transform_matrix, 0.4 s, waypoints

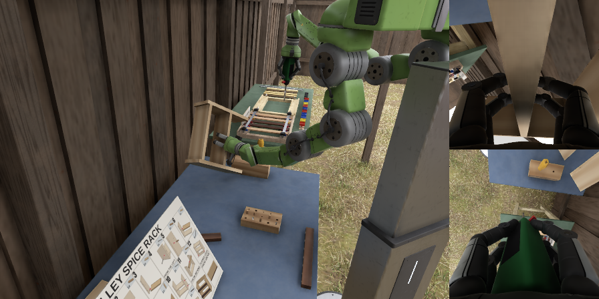R 703 -89 476, 5 1 -100, 52 85 3, 17, tips 20 -16 144, 18 18 145, -18 18 145, -18 -18 145. L 663 285 209, 98 20 -7, -14 86 48, 10, tips 17 13 130, 18 -13 128, -18 -12 131, -18 14 133. Base. Camera -544 815 790, 82 -38 -43, -41 -91 3
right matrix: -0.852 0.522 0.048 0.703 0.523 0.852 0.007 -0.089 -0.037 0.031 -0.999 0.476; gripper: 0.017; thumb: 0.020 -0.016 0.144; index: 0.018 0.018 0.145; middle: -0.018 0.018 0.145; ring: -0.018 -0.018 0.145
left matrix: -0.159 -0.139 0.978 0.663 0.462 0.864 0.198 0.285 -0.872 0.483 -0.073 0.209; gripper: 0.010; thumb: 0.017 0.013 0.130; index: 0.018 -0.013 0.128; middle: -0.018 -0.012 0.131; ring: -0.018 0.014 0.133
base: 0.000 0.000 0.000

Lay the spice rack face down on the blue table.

right matrix: -0.850 0.523 0.055 0.701 0.525 0.851 0.012 -0.090 -0.041 0.040 -0.998 0.478; gripper: 0.003; thumb: 0.018 0.013 0.129; index: 0.018 -0.023 0.119; middle: -0.017 -0.024 0.119; ring: -0.017 0.023 0.120
left matrix: -0.416 0.094 0.905 0.677 0.464 0.878 0.121 0.302 -0.782 0.470 -0.409 0.205; gripper: 0.000; thumb: 0.019 -0.008 0.112; index: 0.018 0.018 0.103; middle: -0.018 0.020 0.100; ring: -0.018 -0.021 0.099
